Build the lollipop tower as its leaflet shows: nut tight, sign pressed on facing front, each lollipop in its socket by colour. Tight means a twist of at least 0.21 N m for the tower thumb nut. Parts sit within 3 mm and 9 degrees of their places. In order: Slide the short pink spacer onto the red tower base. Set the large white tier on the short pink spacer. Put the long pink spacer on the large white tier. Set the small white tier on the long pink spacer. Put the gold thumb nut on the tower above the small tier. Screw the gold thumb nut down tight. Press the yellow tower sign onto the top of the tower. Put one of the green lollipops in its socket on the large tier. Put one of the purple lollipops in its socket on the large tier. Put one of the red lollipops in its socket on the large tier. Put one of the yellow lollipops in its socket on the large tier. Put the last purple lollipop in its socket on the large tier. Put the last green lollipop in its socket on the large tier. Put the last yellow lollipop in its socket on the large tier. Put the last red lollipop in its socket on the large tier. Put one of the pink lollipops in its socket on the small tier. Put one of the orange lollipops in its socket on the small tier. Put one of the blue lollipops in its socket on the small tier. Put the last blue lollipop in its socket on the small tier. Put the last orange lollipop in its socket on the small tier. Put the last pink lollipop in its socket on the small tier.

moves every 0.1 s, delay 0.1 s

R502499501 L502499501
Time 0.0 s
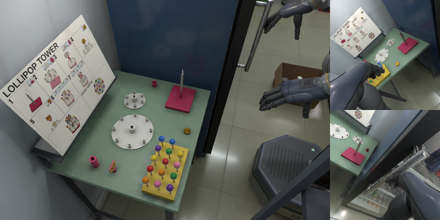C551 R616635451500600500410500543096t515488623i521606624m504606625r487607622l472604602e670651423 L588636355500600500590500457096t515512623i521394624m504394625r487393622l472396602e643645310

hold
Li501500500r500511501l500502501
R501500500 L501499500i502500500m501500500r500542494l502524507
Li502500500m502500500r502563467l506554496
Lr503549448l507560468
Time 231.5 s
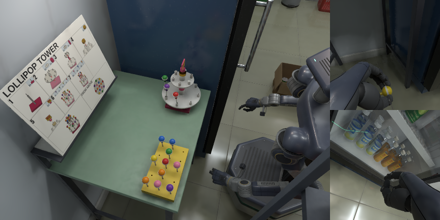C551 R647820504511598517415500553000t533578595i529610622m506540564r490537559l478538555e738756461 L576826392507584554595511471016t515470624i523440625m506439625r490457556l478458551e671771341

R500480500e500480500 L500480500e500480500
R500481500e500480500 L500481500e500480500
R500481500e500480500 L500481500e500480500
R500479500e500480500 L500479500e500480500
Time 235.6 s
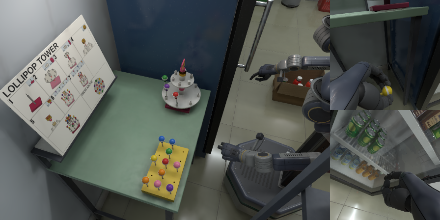C551 R647748504511598517415500553000t533578595i529610622m506540564r490537559l478538555e738683461 L576754392507584554595511471016t516471624i523440625m506439625r490457556l478458551e671698341

R500481500e500481500 L500481499e500481500
R500482500e500481500 L500482500e500481500
R500480500e500481500 L500481500e500480500
R500480500e500481500 L500480500e500480500
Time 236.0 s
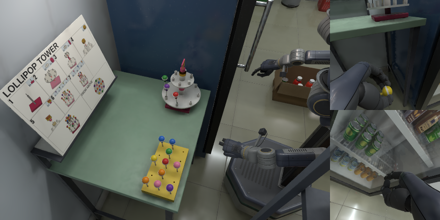C551 R647739503511598517415500553000t533578595i529610622m506540564r490537559l478538555e738675461 L576746391507584554595511471016t516471624i523440625m506439625r490457556l478458551e671689341

R500481500e500481500 L500481500e500481500
R500482500e500481500 L500482500e500481500
R500480500e500481500 L500480500e500480500
R500480500e500480500 L500480500e500480500
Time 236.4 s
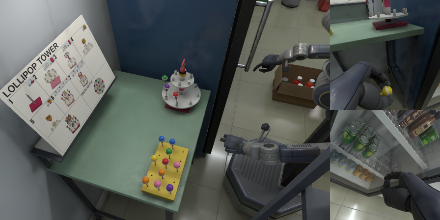C551 R647731504511598517415500553000t533578595i529610622m506540564r490537559l478538555e738666461 L576737391507584554595511471016t516471624i523440625m506439625r490457556l478458551e671680341

R500480500e500480500 L500480500e500480500
R500480500e500480500 L500480500e500480500
R500480500e500480500 L499480500e500480500
R500479500e500480500 L500479500e500480500
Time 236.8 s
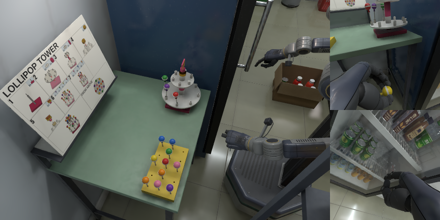C551 R647722504511598517415500553000t533578595i529610622m506540564r490537559l478538555e738657461 L576728392507584554595511471016t516471624i523440625m506439625r490457556l478458551e671671341

R500480499e500480500 L500480500e500480500
R500481499e500480500 L500481499e500480500
R500481500e500480500 L500481500e500480500
R500479500e500480500 L500479500t499485496i500505499e500480500
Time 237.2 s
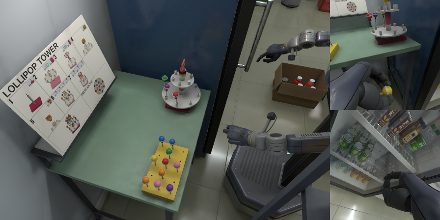C551 R647713503511598517415500553000t533578595i529610622m506540564r490537559l478538555e738648461 L576720391507584554595511471016t516471624i523440625m506439625r490457556l478458551e671662341

R500480500e500481500 L500480500e500480500
R500484500e499482500 L500484499e499481500
R500488500e499484499 L500489500e499483501
R500493500e499490499 L500493500e499490501
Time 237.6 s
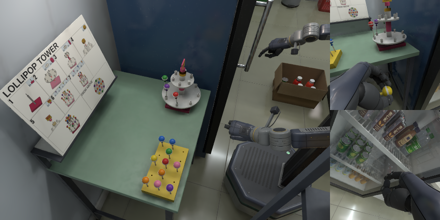C551 R647705504511598517415500553000t533578595i529610622m506540564r490537559l478538555e738640461 L576712391507584554595511471016t515471624i524440625m506439626r490457556l478458551e670654342

hold
hold
hold
hold
